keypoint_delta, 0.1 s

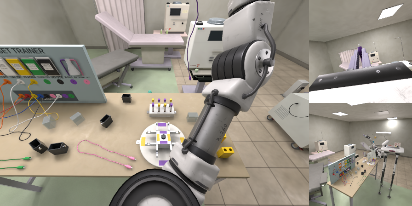R 155 -251 654, 1 -39 92, 100 2 -1, 10. Base. Head 0 45. Camera 628, 0 71 71, 100 0 0

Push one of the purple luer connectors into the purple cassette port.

R500501501510500499490500499 B500500500 E501500
